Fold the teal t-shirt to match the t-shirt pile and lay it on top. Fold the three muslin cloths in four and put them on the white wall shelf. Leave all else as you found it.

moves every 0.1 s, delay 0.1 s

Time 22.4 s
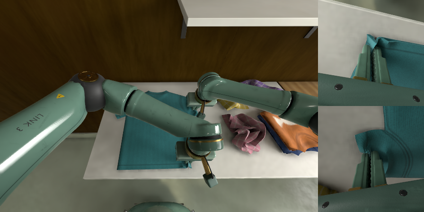C552 R543623345500595531400500501003e604562289 L527624282500600500400500501005e460552303 E500552

R497488500500500499500 L498496500500500498500
R495483500500500498500 L498493499500500498500
R494482499500500497500 L498492499500500498500
R493483499500500497500 L497493499500500498500
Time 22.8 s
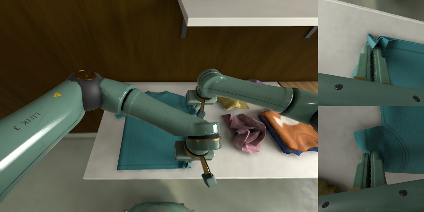C552 R542618345502595531400502501003e603559290 L527622282502600500400502501005e458551303 E500552

R490485499500500497500 L497494500500500498500
R488485500 L496494500500500498500
R486486500500500498500 L495494500500500498500
R485486500500500498500 L495494499500500498500
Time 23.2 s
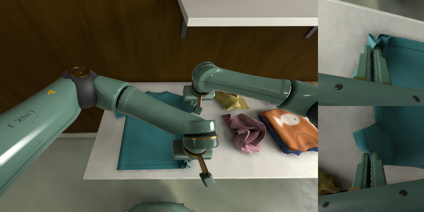C552 R538611345505595531400505501003e599556294 L525620282505600500400505501005e454550304 E500552

R484488500500500497500 L495495499500500498500
R484490500 L494495500500500498500
R484493500500500498500 L494496500500500498500
R483495500500500498500 L494497499500500498500
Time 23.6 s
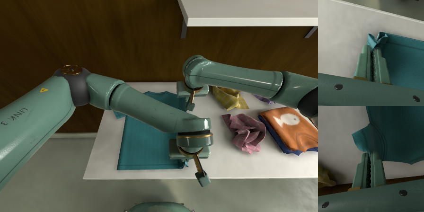C552 R531607345508595531400508501003e592553298 L523618282508600500400508501005e450550305 E500552

R483497499500500498500 L494498500500500498500
R482497499500500498500 L494499500
R481497500500500498500 L494499499500500498500
R481497500500500498500 L494498499
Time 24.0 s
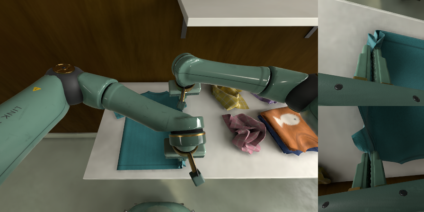C552 R524606345511594531401511501003e584551301 L521617282511599500401511501005e446550305 E500552

R481498499 L493498499500500498500
R481498500500499498500 L493499500500500498500
R481498500 L494500499
R482499500500500498500 L494499500500500498500
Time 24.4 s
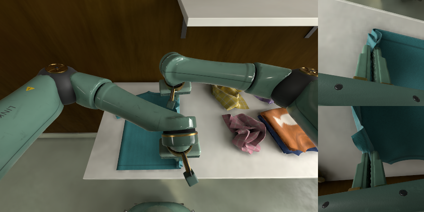C552 R516605345513594531401514500003e576550304 L518616282514599500401514501005e442550305 E500552

R483500499501500498500 L494500499500500498500
R482502499501500498500 L494500499500500498500
R482504500500500498500 L493501499500500498500
R482506500500500498500 L494502500500500498500
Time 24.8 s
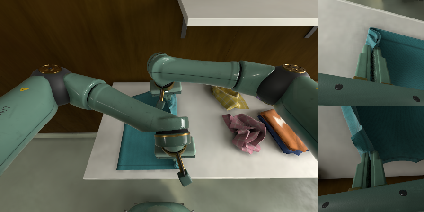C552 R508606345516594531401517501003e567550305 L515616282517599500401517501005e438551305 E500552

R482509499500500498500 L494503500500500498500
R483510499500500498500 L494503499500500498500
R485511500500500498500 L494504499500500498500
R486512500501499498500 L495504500500500498500
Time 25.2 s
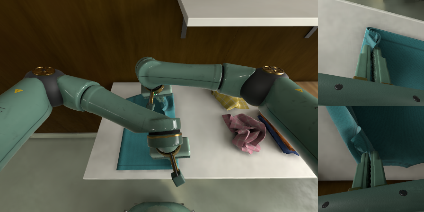C552 R501609345519593530402520501003e558552305 L513618282520598500402520500005e434552305 E500552

R489513500501499498500 L496504500500500498500
R491513499500500498500 L497505500500500498500
R492514499500500498500 L498506499500500497500
R493516499500500498500 L498506499500500497500
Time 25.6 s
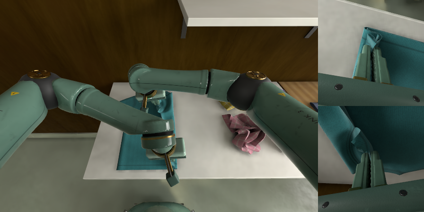C552 R497615345522593530403523501003e552555304 L511620282523597500403523501005e431554304 E500552

R496514499501500498500 L498505500500500498500
R498510500501500498500 L499503500e495507498
R499505500 L500501499500500499500
hold
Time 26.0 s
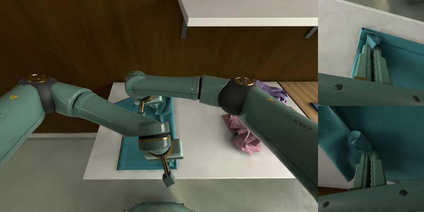C552 R495620345525592531403526501003e549558303 L511621282525597500403525501005e428557303 E500552

R500500499
hold
hold
hold
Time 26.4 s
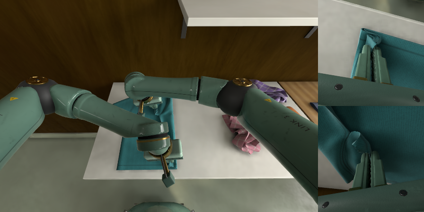C552 R495621345525592531403526501003e549558303 L511621282526597500403526500005e428557303 E500552

R499500500500500500510 L499500500500500500504
R498500500500500500517 L498500500500500500516
R496499500 L496500500
R494499500500500500510 L494500499500500500509
R492499500500500501500 L492500499500500501500
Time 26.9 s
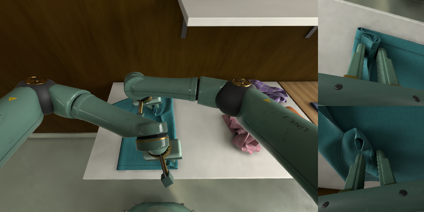C552 R494621345525592531403526501030e547558302 L509622282526597500403526500030e427557303 E500552

R490499499500500503500 L491500500500500502500
R487499499500500505500 L489499500500500504500
R484499500500500507500 L486498500500500505500
R483498500500500509500 L484498500500500506500
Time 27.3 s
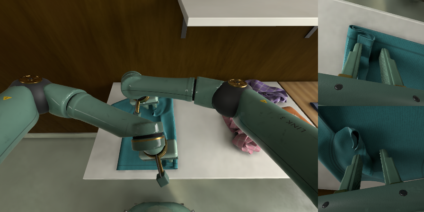C552 R489621345520593531402521501030e545558302 L505622282522597500403522500030e425555303 E500552

R483497500500500509500 L484498499500500507500
R485495500500500510500 L483496500500500508500
R487492499500500510500 L483492501500500508503
R489483499500500511500 L482484503500500508500
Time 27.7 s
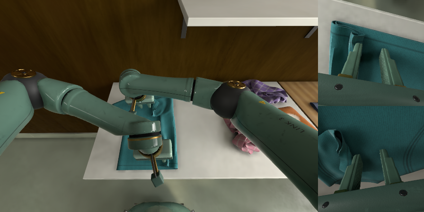C552 R482619345507595530400507501030e546559302 L498620282513599500401513500030e424550304 E500552

R491475499500499511500 L483477505500500509500
R494474500500500510500 L486477505500500508500
R496479500500500507500 L490481504500500506500
R498488500500500504500 L494489502
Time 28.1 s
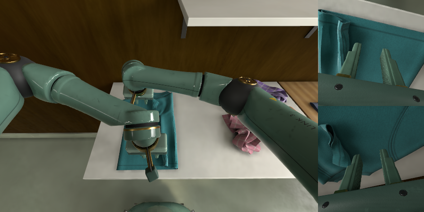C552 R479610345494595530400493501030e551556303 L492612284502600500400502501033e423541305 E500552

hold
hold
hold
hold
B500501500
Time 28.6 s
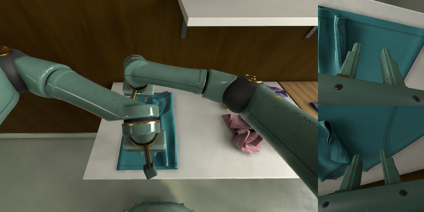C552 R479608345491595530400491500030e552556304 L491610285500600500400500501033e423540305 E500552

B500509500
B500522500
B500535500
B500544500
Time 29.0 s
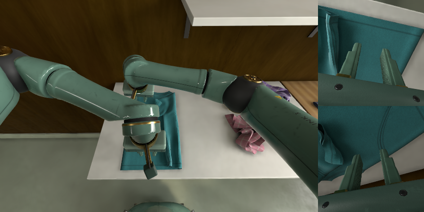C552 R479608345491595530400491500030e552556304 L491610285500600500400500501033e423540305 E500552

B500546500
B500541500
B500530500
B500515500
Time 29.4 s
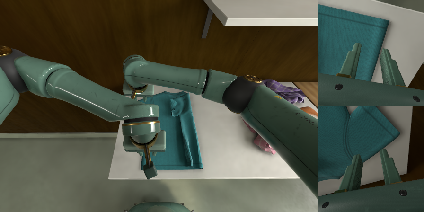C552 R479608345492595530400491500030e553556303 L491610285500600500400500501033e424540305 E500552

hold
hold
hold
hold
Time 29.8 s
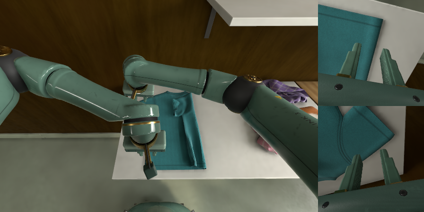C552 R479608345491595530400491500030e552556304 L491610285500600500400500501033e423540305 E500552

R510499500500500499500 L509499499500500500496
R523499501500500499493 L520498498500500500490
R536498502500500498500 L531498498
R543498502500500497494 L537498498500500500494
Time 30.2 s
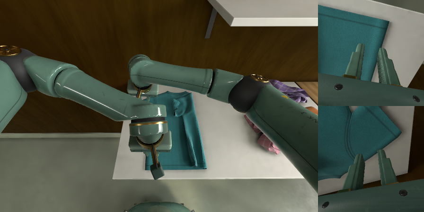C552 R487608345493595530400492500023e559556304 L498610284500600500400500501023e431540306 E500552

R545498503500500497500 L539498497
R544499503500500497494 L538498497500500499494
R542499503500500497500 L536499497
R539500502500500497497 L534499498501500499497
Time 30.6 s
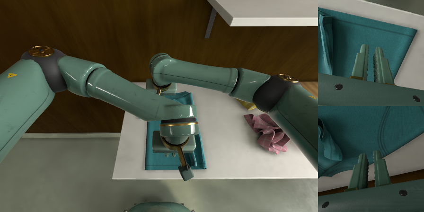C552 R505607347497595531400496500011e575555303 L514610283500600500400500501011e446541306 E500552

R536500502500500497500 L532499498
R534501502500500497500 L530500497e528506495
R533503503 L530503497500500500500
R532507503500500499494 L530507497500500500495
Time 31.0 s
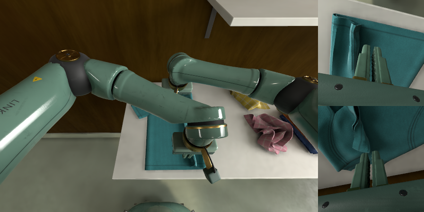C552 R520608348500595531400500500006e586555300 L527610282500600500400500501005e459542304 E500552

R530511503 L529510497
R526514502 L525512497
R518514502 L517512498
R510514501 L510512499
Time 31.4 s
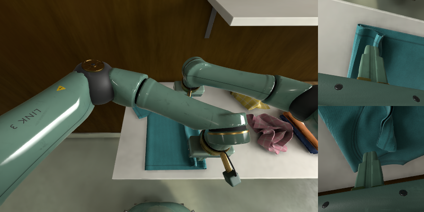C552 R530613349500595531400500500000e593558296 L537615281499600500400499500000e468545301 E500552

R504514500 L504513499
R501514499 L501514499
R499512499 L499513499
R499510499 L499510500
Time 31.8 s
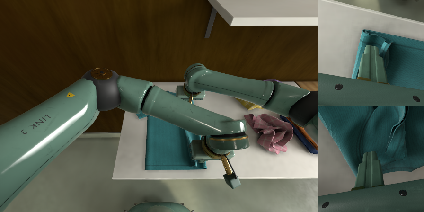C552 R531619349500595531400500500000e593561295 L538620281500600500400500500000e470549300 E500552

R499506500 L499506500
R498503499 L498503500
R496500499 L497501500
R493500499 L496500500
